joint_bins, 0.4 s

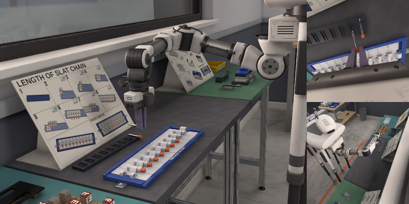R joints -2 106 -94 95 -75 85 100, 579 412 71, 1 0 -100, -7 -100 -1, 9. Torso joints 617. Base. Camera -32 1382 477, 48 -83 -28, -87 -49 -5

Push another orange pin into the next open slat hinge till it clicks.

140 134 140 191 132 120 172 1 128 128 128 128
